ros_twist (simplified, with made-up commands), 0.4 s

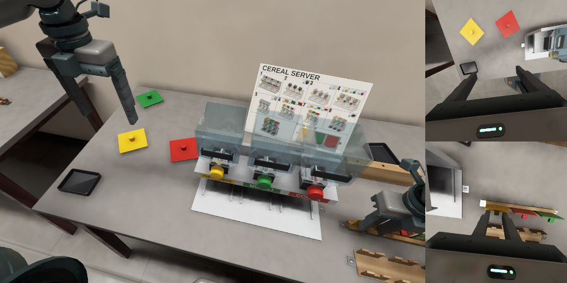R 429 -358 56, 6 0 -100, 0 -100 0, 35. L 432 349 318, 0 0 -100, 1 -100 0, 114. Base. Camera 130 19 638, 64 16 -75, 24 -97 0

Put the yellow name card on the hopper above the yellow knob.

right_twist: {linear: {x: 0.000, y: -0.001, z: 0.003}, angular: {x: 0.00, y: 0.00, z: 0.00}}
right_gripper: {position: 0.000}
left_twist: {linear: {x: 0.000, y: 0.000, z: 0.000}, angular: {x: 0.00, y: 0.00, z: 0.00}}
left_gripper: {position: 0.114}
cmd_vel: {linear: {x: 0.000, y: 0.000}, angular: {z: 0.000}}
